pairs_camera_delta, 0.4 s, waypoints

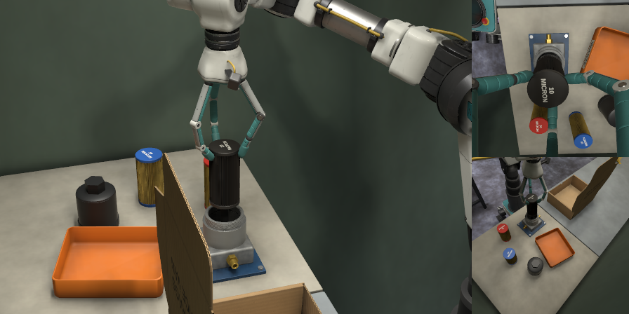R -24 -13 1394, -1 87 49, -97 -13 22, 49, tips 0 -33 198, 23 16 199, -25 18 199. Base. Camera 1739, 0 -87 -49

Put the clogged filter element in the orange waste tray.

position x=+0 y=+6 z=+3 rotation rx=+0.2 ry=+0.2 rz=-0.3 grip=-15 thumb thumb_x=+0 thumb_y=+27 thumb_z=-8 index index_x=-30 index_y=-20 index_z=-13 middle middle_x=+32 middle_y=-22 middle_z=-13 | base forward=+0 left=+0 turn_left=+0.0
